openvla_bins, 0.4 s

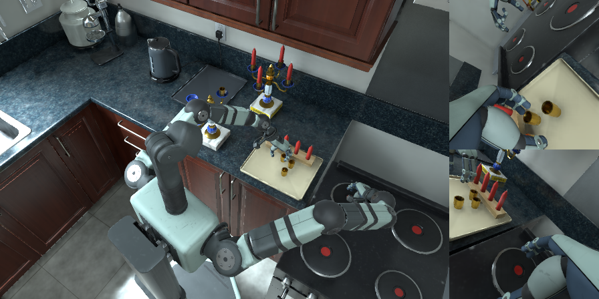R 480 186 1199, -23 55 80, 29 -75 59, 74, tips 12 -4 104, 20 83 105, 5 83 105, -8 34 55. L 241 31 1381, 1 62 78, -96 -23 19, 44, tips 13 -11 105, 20 -68 105, 5 -68 105, -8 -34 55. Base. Camera 1212, -1 -62 -78

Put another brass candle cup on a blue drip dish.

128 128 128 128 128 128 235 128 128 128 128 128 128 128 128 128 128 128 128 143 150 129 129 139 142 140 128 128 128 128 128 128 128 128 128 128 128 128 128 128 128
